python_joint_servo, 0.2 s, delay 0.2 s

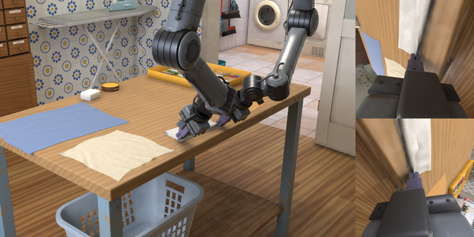R joints 2 16 -100 75 70 -49 -40, 210 -76 22, 64 -10 -77, 76 -12 64, 2. L joints -1 30 -87 86 48 -34 -48, 244 111 22, 64 -11 -76, -75 13 -65, 2. Torso joints 702. Base. Camera -660 1233 644, 59 -72 -36, -77 -64 1
right.servo_j([0.043, 0.280, -1.748, 1.303, 1.228, -0.861, -0.704])
right.gripper.move(0.002)
left.servo_j([-0.009, 0.526, -1.520, 1.494, 0.843, -0.592, -0.839])
left.gripper.move(0.002)
torso.move(0.702)
base.move(0.000, 0.000, 0.000)

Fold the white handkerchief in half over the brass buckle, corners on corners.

right.servo_j([0.043, 0.279, -1.747, 1.302, 1.227, -0.861, -0.704])
right.gripper.move(0.015)
left.servo_j([-0.009, 0.528, -1.520, 1.494, 0.841, -0.592, -0.837])
left.gripper.move(0.015)
